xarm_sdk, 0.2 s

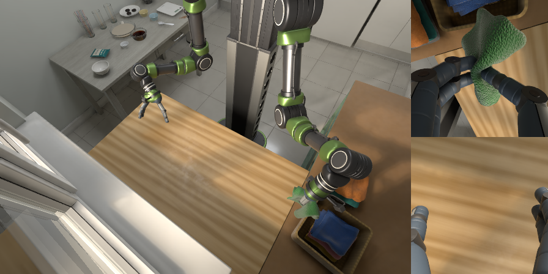R 449 -254 953, 50 17 -85, 33 -94 0, 126, tips 0 -75 146, 12 74 147, -12 74 147. L 457 547 1053, -13 8 -99, 90 -41 -15, 4, tips 0 9 143, 12 -11 145, -12 -12 145. Base. Camera 820 407 1833, -40 -35 -85, -57 82 -7
right.set_servo_cartesian([449.4, -254.0, 952.8, 179.9, -31.8, 19.4])
right.set_gripper_position(850)
right.move_thumb(0.0, -74.9, 145.8)
right.move_index(11.5, 73.8, 146.7)
right.move_middle(-11.5, 73.8, 146.8)
left.set_servo_cartesian([457.3, 547.5, 1053.2, -171.4, -1.2, 65.5])
left.set_gripper_position(26)
left.move_thumb(0.0, 9.4, 142.9)
left.move_index(11.5, -11.4, 145.1)
left.move_middle(-11.5, -11.9, 145.3)
base.move(0.0, 0.0, 0.0)

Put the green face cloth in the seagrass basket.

right.set_servo_cartesian([449.4, -254.1, 952.8, 180.0, -31.8, 19.4])
right.move_thumb(0.0, -74.8, 145.9)
right.move_index(11.5, 72.9, 146.8)
right.move_middle(-11.5, 72.9, 147.0)
left.set_servo_cartesian([446.1, 588.1, 1054.1, -170.2, -0.9, 69.5])
left.set_gripper_position(0)
left.move_thumb(0.0, -6.8, 134.9)
left.move_index(11.5, 1.6, 139.8)
left.move_middle(-11.5, 1.4, 139.8)
